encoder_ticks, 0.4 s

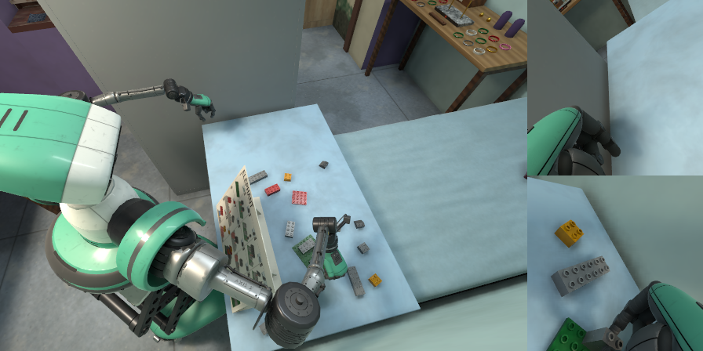R joints 53 88 -75 97 60 -92 126, 298 -576 764, -20 7 -98, -40 -91 2, 3, tips 15 34 124, 16 59 125, 7 45 62, -10 43 56, -22 42 51. L joints 87 53 -87 91 75 -47 13, 606 201 868, 0 0 -100, -88 47 0, 14, tips 15 -27 124, 15 -67 125, 7 -43 74, -10 -40 66, -21 -39 60. Torso joints 226. Base. Camera 39 -489 1697, 44 30 -85, 53 -85 -3
2649,3052,1195,3156,2730,1000,3487,3,15,34,124,16,59,125,7,45,62,-10,43,56,-22,42,51,3033,2654,1056,3079,2902,1510,2194,14,15,-27,124,15,-67,125,7,-43,74,-10,-40,66,-21,-39,60,226,0,0,2048

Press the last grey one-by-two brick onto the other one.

2649,3054,1197,3160,2731,997,3487,6,15,32,124,16,62,125,7,45,62,-11,44,55,-22,42,51,3034,2655,1056,3080,2902,1509,2194,14,15,-26,124,15,-67,125,6,-44,74,-10,-41,65,-21,-39,59,226,0,0,2048
